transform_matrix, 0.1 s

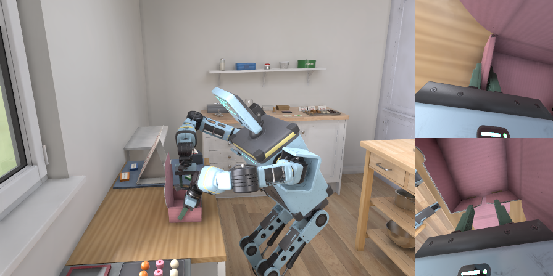R 474 -134 882, 0 2 -100, 96 -29 0, 45. L 559 73 832, 47 -15 -87, -30 -95 1, 12. Base. Camera 821 1338 1567, -29 -92 -27, -95 31 -3
right matrix: 0.289 0.957 0.001 0.474 0.957 -0.289 0.015 -0.134 0.015 -0.004 -1.000 0.882; gripper: 0.045
left matrix: 0.830 -0.297 0.471 0.559 -0.254 -0.955 -0.154 0.073 0.496 0.008 -0.868 0.832; gripper: 0.012
base: 0.000 0.000 0.000

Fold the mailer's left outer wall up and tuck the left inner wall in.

right matrix: 0.288 0.957 -0.016 0.473 0.958 -0.288 0.006 -0.136 0.001 -0.017 -1.000 0.861; gripper: 0.050
left matrix: 0.835 -0.289 0.468 0.563 -0.250 -0.957 -0.144 0.076 0.490 0.003 -0.872 0.818; gripper: 0.008
